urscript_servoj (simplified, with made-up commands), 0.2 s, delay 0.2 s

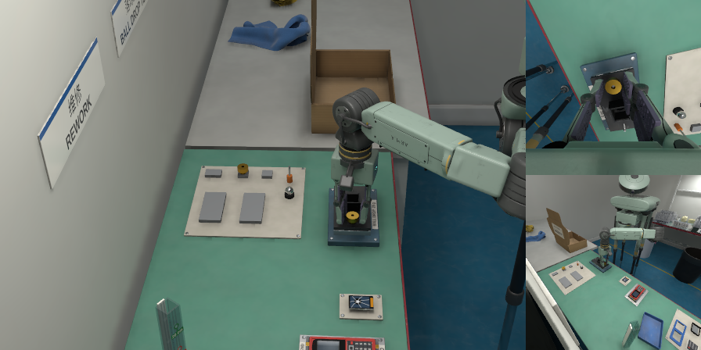R joints -71 108 78 127 69 88 -122, 592 24 61, 0 0 -100, 90 -43 0, 31. Torso joints 569. Base. Camera 892 1244 1059, -8 -81 -58, -99 13 -4
servoj([-1.2394, 1.8872, 1.3685, 2.2169, 1.2009, 1.5329, -2.1344])
rq_move(189)
set_torso([0.569])
set_base([0.000, 0.000, 0.0000])

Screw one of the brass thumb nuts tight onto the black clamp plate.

servoj([-1.2511, 1.9513, 1.3988, 2.2170, 1.1673, 1.4729, -2.6502])
rq_move(214)
